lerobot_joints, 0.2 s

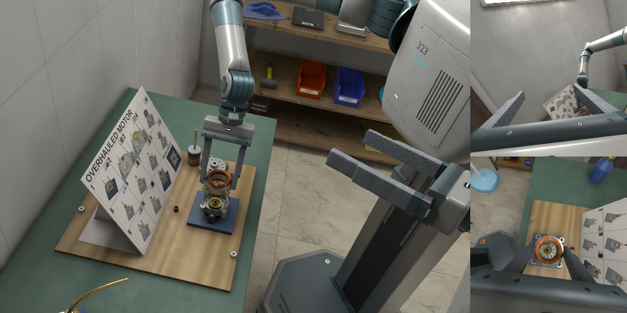R joints 90 47 -123 124 -123 42 31, 513 -159 971, 21 34 -92, 86 -52 0, 75. L joints 30 27 24 143 -85 85 -15, 460 189 1391, 48 -87 -7, -85 -45 -27, 128. Torso joints 874. Base. Camera 840 540 1783, -34 -65 -68, -93 35 13
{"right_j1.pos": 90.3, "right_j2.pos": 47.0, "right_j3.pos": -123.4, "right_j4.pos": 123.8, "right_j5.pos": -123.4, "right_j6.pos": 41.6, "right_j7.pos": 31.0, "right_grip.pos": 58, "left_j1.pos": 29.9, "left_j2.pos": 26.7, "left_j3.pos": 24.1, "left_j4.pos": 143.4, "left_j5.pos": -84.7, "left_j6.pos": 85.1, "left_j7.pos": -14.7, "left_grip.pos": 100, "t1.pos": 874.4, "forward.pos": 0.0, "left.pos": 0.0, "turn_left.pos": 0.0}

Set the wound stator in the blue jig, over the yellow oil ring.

{"right_j1.pos": 90.0, "right_j2.pos": 47.1, "right_j3.pos": -123.3, "right_j4.pos": 123.8, "right_j5.pos": -123.8, "right_j6.pos": 41.6, "right_j7.pos": 31.2, "right_grip.pos": 50, "left_j1.pos": 29.8, "left_j2.pos": 26.7, "left_j3.pos": 24.1, "left_j4.pos": 143.4, "left_j5.pos": -84.6, "left_j6.pos": 85.1, "left_j7.pos": -14.7, "left_grip.pos": 100, "t1.pos": 874.5, "forward.pos": -0.1, "left.pos": 0.0, "turn_left.pos": 0.0}
